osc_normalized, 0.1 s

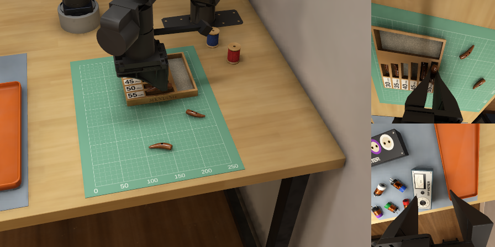R 397 -295 115, -2 0 -100, 6 100 0, 75. L 321 148 35, 1 0 -100, 100 -3 1, 12. Camera 1070 10 684, -68 17 -71, 23 97 1

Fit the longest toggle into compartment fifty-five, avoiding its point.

[0.000, 0.000, 0.000, 0.000, 0.000, 0.000, -1.00, -0.002, 0.002, -0.008, 0.003, 0.004, -0.001, 0.76]
